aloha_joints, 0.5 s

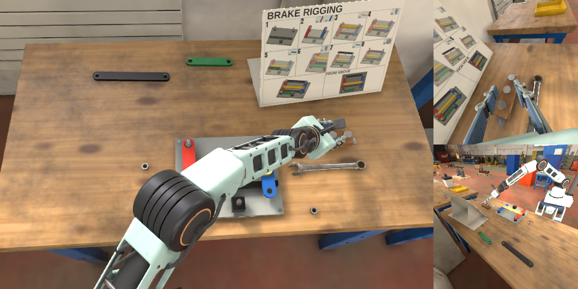R joints 43 56 -19 74 -29 4 -129, 463 -692 950, 27 -72 -64, -94 -35 0, 44. Torso joints 363. Base. Camera 132 -231 1812, 38 -14 -91, -23 -97 5
[0.749, 0.972, -0.323, 1.296, -0.507, 0.076, -2.259, 0.32, 0.363, 0.000, 0.000, 0.000]

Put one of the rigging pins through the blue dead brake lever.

[0.766, 1.022, -0.310, 1.238, -0.508, 0.083, -2.256, 0.26, 0.362, 0.000, 0.000, 0.000]
